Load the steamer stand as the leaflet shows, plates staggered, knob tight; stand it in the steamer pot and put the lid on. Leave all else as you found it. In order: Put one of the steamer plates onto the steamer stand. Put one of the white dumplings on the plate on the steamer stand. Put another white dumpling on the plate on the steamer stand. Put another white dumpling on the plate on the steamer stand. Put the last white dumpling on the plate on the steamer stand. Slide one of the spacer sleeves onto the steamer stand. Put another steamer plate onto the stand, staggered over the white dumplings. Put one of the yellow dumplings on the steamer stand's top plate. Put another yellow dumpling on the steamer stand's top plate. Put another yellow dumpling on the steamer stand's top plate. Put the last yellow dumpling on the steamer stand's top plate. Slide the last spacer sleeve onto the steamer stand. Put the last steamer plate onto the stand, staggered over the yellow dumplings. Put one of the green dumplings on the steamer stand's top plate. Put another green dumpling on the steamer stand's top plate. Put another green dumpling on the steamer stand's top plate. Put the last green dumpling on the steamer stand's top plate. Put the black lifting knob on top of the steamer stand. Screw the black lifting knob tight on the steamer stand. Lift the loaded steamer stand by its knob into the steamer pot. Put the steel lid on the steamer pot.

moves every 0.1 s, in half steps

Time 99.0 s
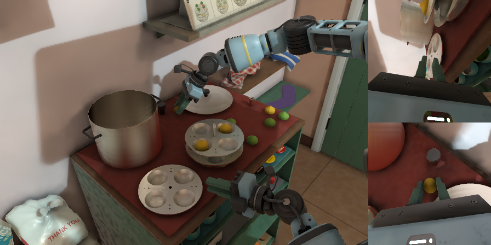C536 R484661491444583492485500599032e584588481 L507655391416518551516598491016e580652290

R524450445500492500500
R534454425500492500508
R539458416498490499500
R539460413498490499500
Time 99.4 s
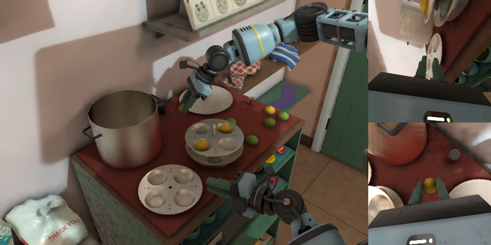C536 R490651476445583489479499598032e593580486 L507655391416518551516598491016e580652290

R538464410498492499500
R538466410497492500500e521478509
R539470413497490500500
R536476416500490500500
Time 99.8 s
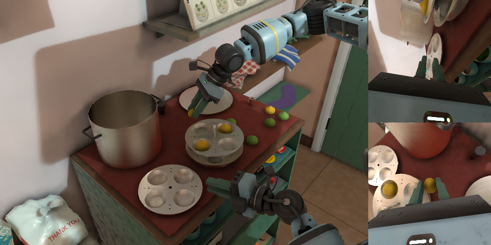C536 R498643457445582484473500596031e598576488 L507655391416518551516598491016e580652290

R531490432500490500500
R520504452500492500500
R510516475498494499500
R503522490
